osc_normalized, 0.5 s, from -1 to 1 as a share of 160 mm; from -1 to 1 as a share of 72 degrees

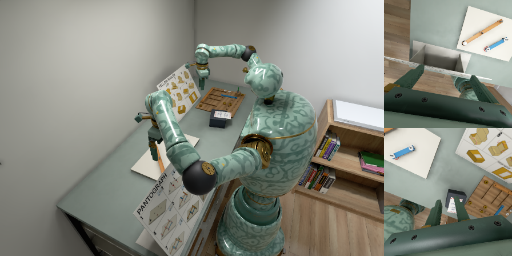R 502 -240 317, 0 0 -100, 63 -78 0, 30. L 416 343 345, 0 0 -100, 0 -100 0, 110. Base. Camera 59 847 937, 33 -71 -63, -91 -43 1

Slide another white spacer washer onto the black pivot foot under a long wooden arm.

[0.000, 0.000, 0.000, 0.000, 0.000, 0.000, 0.46, 0.000, 0.000, 0.000, 0.000, 0.000, 0.000, -1.00, -0.003, -0.716, 0.002]
